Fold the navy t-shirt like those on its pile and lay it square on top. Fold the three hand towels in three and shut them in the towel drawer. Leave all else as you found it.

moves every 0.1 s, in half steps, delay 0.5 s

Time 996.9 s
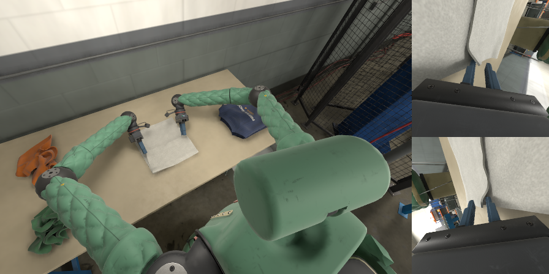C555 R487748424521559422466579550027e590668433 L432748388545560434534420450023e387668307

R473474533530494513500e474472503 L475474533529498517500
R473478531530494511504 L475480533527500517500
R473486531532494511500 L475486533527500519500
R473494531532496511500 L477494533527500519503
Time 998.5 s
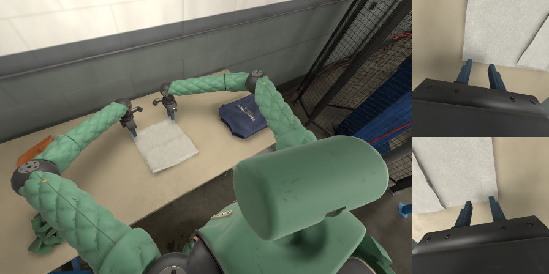C555 R464744454504599489445511583038e580647436 L411744418506599490555488417040e382651305

hold
hold
hold
hold
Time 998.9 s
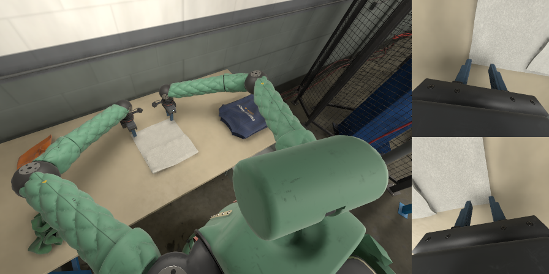C555 R462747456502600497444504583038e579648436 L409747421502600496555496417040e381652304

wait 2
R504506500 L502504498502500502500
R504514500502500502500 L500514496
R504524500504502502500e480520495 L498524496504500502500
R504528500504502502500 L496528498504500502500
R502526500504500502500 L498524496504500502500e513520516
R504520500 L500518496
R502508498 L500508498502500502500
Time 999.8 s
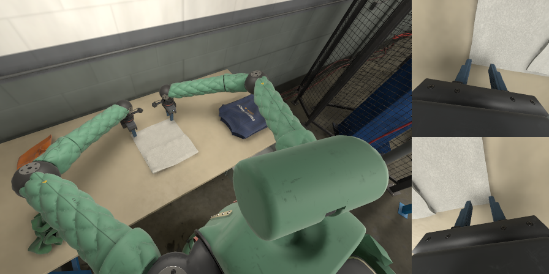C555 R462747456502600497444504583038e579648436 L410748421502600497555496417040e381652304

R502500498
hold
hold
hold
